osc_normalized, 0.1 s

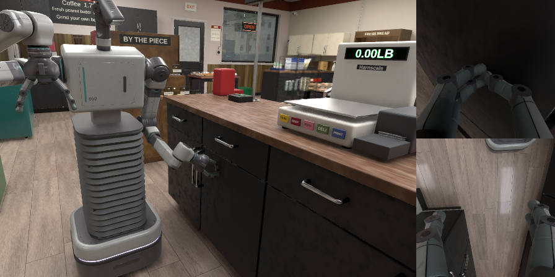R 489 -253 1018, 0 0 -100, 0 100 0, 126, tips 0 -75 146, 12 74 147, -12 74 147. L 371 473 595, 16 79 -58, 12 57 81, 0, tips 0 1 142, 12 -7 146, -12 -5 146. Camera 1464 -237 1185, -82 49 -30, 50 87 3

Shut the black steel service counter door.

[0.000, 0.002, 0.000, 0.000, 0.000, 0.000, -1.00, 0.000, 0.000, 0.000, 0.000, 0.000, 0.000, 0.000, 0.000, 0.000, 0.015, -0.042, 0.007, -0.003, 0.007, -0.009, 1.00, 0.000, 0.057, 0.017, 0.000, -0.054, 0.011, 0.000, -0.051, 0.011]
